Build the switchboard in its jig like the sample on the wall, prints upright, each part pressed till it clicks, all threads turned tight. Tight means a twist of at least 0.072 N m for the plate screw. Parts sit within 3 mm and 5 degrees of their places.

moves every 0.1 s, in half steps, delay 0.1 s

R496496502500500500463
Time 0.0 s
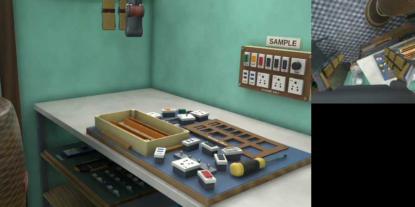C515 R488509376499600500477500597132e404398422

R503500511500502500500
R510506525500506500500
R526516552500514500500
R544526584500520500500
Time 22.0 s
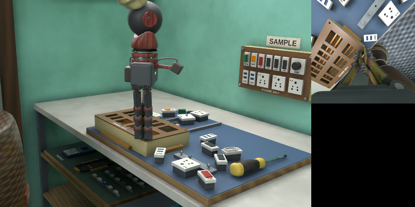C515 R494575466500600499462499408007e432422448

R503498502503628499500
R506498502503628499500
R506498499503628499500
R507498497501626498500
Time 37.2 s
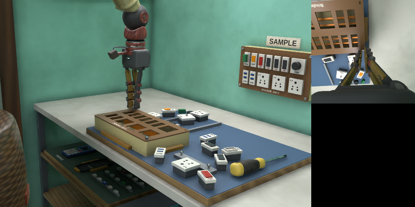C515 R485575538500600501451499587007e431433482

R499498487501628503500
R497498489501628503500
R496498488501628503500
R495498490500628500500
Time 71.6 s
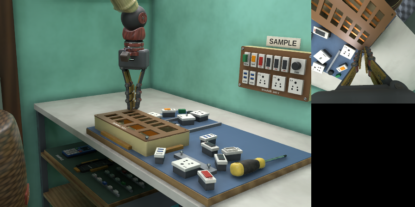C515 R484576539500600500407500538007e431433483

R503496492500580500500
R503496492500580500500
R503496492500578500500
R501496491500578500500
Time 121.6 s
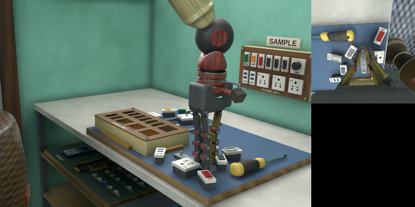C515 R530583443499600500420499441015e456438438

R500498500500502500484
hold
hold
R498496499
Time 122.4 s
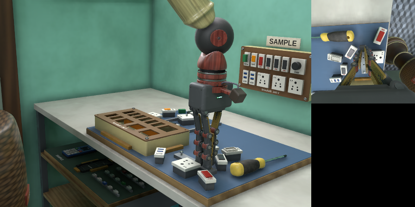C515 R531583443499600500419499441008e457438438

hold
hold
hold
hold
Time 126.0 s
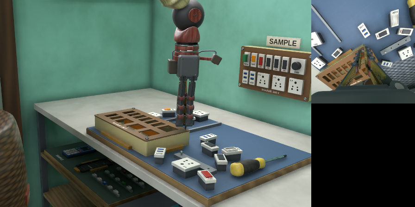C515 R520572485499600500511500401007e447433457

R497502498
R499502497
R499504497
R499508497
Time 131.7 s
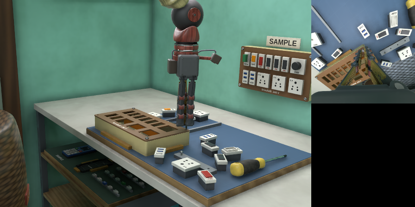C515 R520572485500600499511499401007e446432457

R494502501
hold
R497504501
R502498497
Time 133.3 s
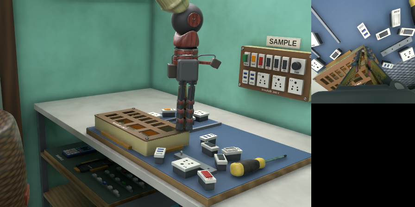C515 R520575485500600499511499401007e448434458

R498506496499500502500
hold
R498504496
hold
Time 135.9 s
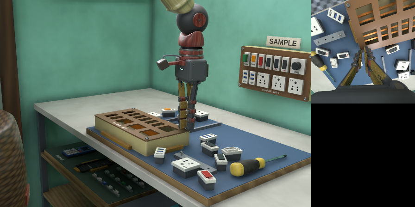C515 R524575486500600500473500596007e450435458

R496498491502628501500
R495498492502628501500
R493498493500626500500
R493498493502626501500
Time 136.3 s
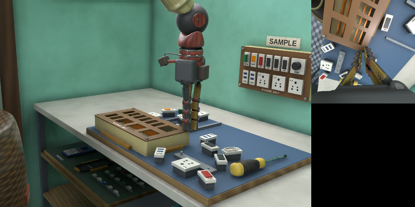C515 R523575484500600500557500582007e449435457

R492498495502628501500
R490498496502628501500
R491498499500626500500
R491498499502626501510
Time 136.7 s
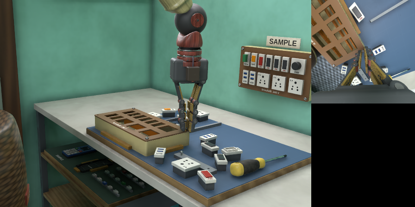C515 R522575483500600500600500507007e449434457

R492498502502628501507
R493498503502620501500
R494498501500578500500
hold
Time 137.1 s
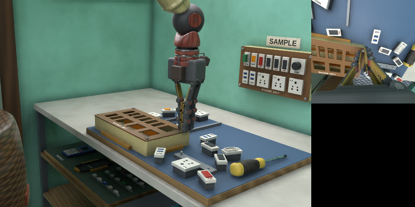C515 R521575484500600500570500429007e448434457

hold
R499498497502500501500
hold
hold
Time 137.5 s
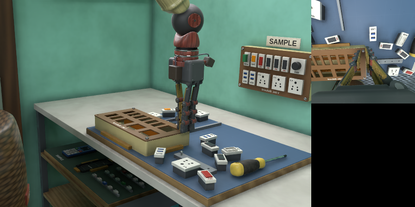C515 R521575484500600500559500419015e448434457

hold
R500494496499450497500
R502492494499402497500
R504492493498376499500
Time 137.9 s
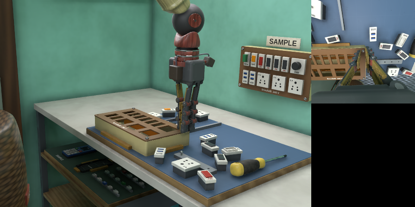C515 R521575484501600500575499434015e448434457

R505494496500374500500
R507496497500374500500
R506498499498374499500
R504498500498372499500
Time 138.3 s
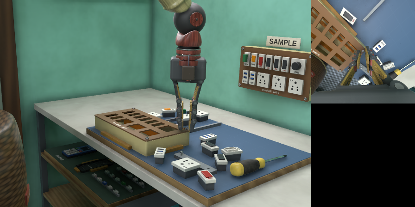C515 R522575483500600501600500504015e448434456

R503496502498372499500
R505496503498374499500
R505496503498374499500
R501496506500374500500
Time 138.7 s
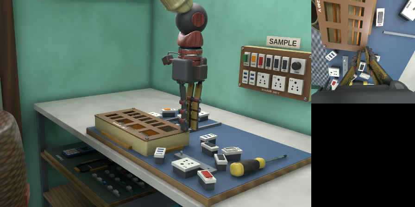C515 R523575484500600500551500586015e449435457

R500496504500374500500
R497496505498374499500
R495496504498372499500
R495496504498372499500
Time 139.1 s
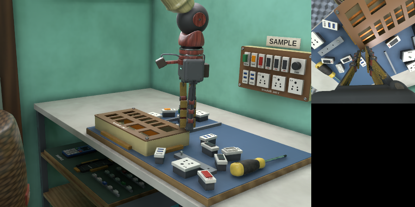C515 R524575485500600500477500597015e449435458

R493496503500374500500
R492498502500374500500
R491498499500374500500
R492496497498374499500
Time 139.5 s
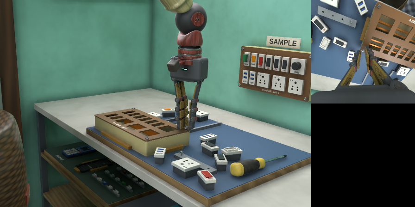C515 R523575487500600500410500543015e449435458

R492496497499374497500
R492496497498374499500
R492496495498374499500
R493496493500372500500
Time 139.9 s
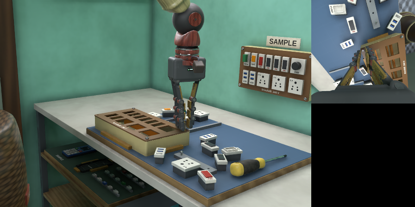C515 R521575487500600500409500458015e448434458

R494498491500372500493
R495500490498374499500
R496500491498382499500
R497498493500422500500
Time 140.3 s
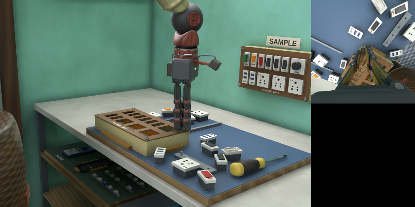C515 R520575486500600500475500403015e447434457

R500496496500468500500
R499496497
hold
hold
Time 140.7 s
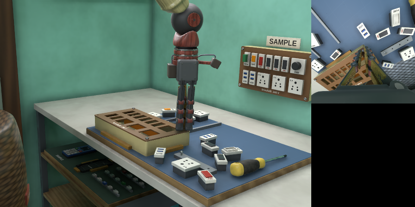C515 R520575485500600500509500400008e447434457

hold
hold
R499496502500548500500
R500496504502598501500
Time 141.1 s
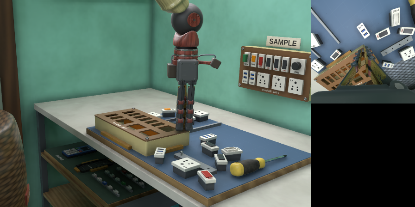C515 R520575485500600500499500400008e448434457

R501496506503624499500
R502496504503626499500
R503496502502626501500
R506496502502628501500
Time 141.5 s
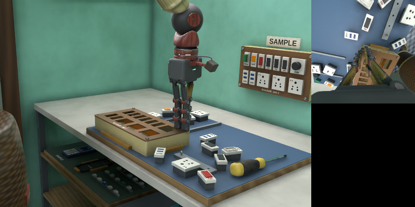C515 R521575486500600500423500436008e448434458

R506496502502628501500
R506496499501626498500
R507496497501626498500
R505496496502628501500
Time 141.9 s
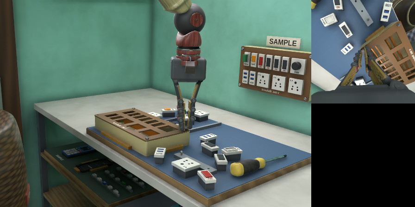C515 R522575487500600500400500508008e449435458

R504496493502628501500
R504498493502626501500
R503498492501626498500
R501498491503626499500
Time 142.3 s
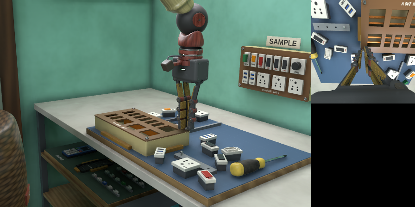C515 R524575486500600500444500583008e449435458

R499498490502628501500
R499498490502628501500
R496498491500626500500
R494498491500626500500
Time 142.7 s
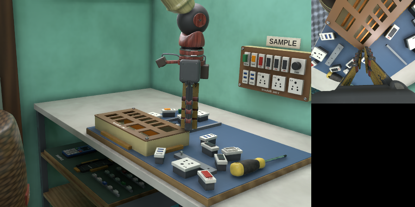C515 R524575484500600500539500592008e449435457

R493498493502626501500
R493498493502626501500
R492498495502626501500
R490498496500628500500
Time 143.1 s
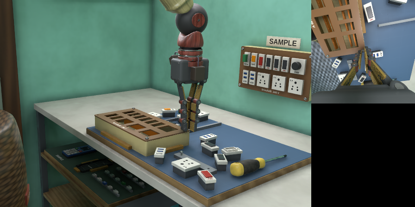C515 R523575483500600500592500539008e449435457

R491498499500628500500
R490498501502626501507
R492498502503626499500
R493498503502620501500
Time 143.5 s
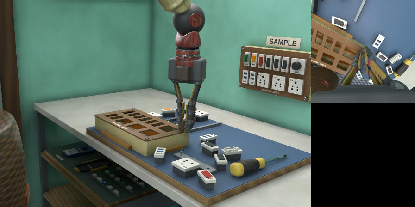C515 R521575484500600500589500454008e448434457

R494498501502578501500
R498498499500532500500
hold
hold
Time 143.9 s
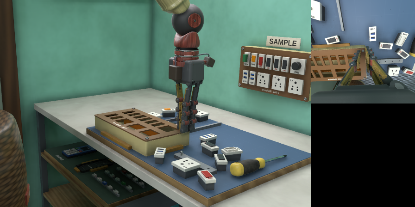C515 R521575484500600500559500419015e448434457

hold
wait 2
R500494496500452500500
R503494495500402500500
R504494493500374500500
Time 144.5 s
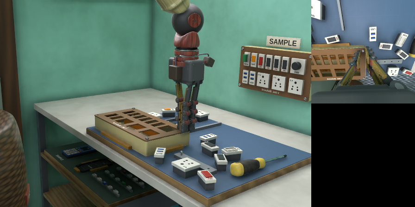C515 R521575484500600500567500426015e448434457

R505496496500374500500
R507496497498374499500
R506496499498374499500
R504496500498372499500
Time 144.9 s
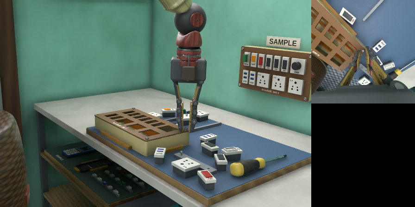C515 R522575483500600500600500504015e448434457

R504496500500372500500
R505496503500372500500
R504496505500374500500
R501496506498374499500
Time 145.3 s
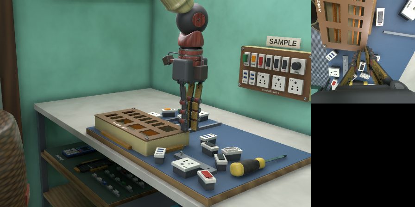C515 R524575484500600500551500586015e449435457

R500496504498374499500
R497496505501372498500
R497496505500372500500
R493498503498374499500
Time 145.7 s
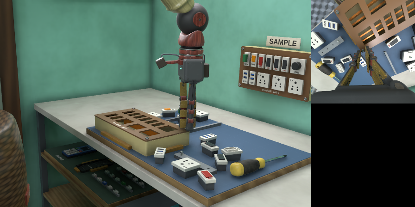C515 R524575486500600500476500597015e449435458

R493498503498374499500
R492498502500374500500
R493496500500372500500
R491496499498372499500
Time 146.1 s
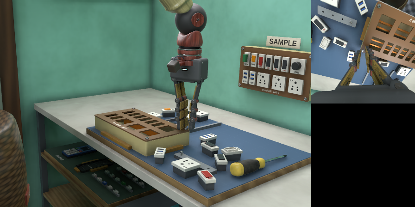C515 R523575487500600500410500543015e449435458

R490496496499374497500
R490496496498374499500
R493496493500374500500
R493498493500372500500
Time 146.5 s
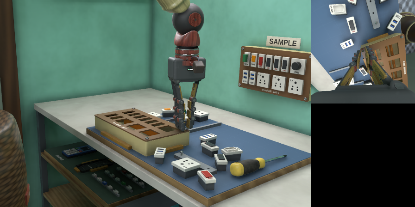C515 R521575487501600500409500458015e448434458

R494498491500372500493
R495498490498372499500
R496498491498382499500
R497498493498424499500
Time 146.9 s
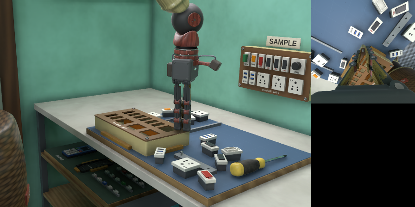C515 R520575485500600500487500401014e447434457

R498498496500468500500
R499498497500494500497
hold
hold
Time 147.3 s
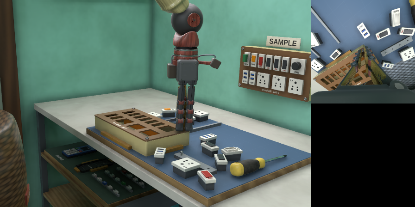C515 R520575485500600500510500401008e448434457

hold
hold
R499498502501550498500
R500498504503598499500
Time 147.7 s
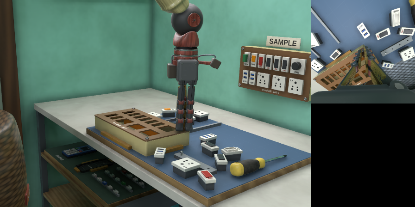C515 R520575485500600500508500400008e448434457

R501498506502624501500
R502498504502626501500
R505498503502628501500
R506498502503628499500
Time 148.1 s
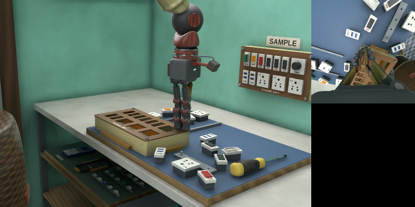C515 R521575486500600500439500421008e448434458

R506498499503628499500
R506498499503626499500
R507498497502626501500
R505498496502628501500
